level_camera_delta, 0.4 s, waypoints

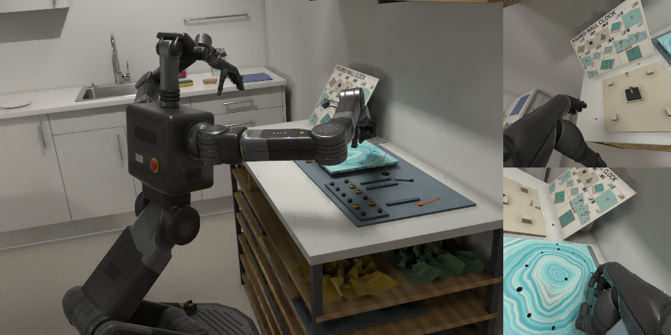R 337 562 1610, -1 100 0, 54 0 84, 18, tips 17 24 106, 17 70 107, 6 43 74, -10 40 66, -21 39 59. L -116 404 1968, 0 100 0, -77 0 -64, 96, tips 15 12 123, 21 -106 124, 4 -106 125, -13 -107 122, -28 -104 102. Base. Camera 645, -3 36 93, 100 7 0

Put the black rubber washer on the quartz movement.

R561513427499521500501t500499500i500500500m500500500r500500500l500500501 L500500500 B500500500
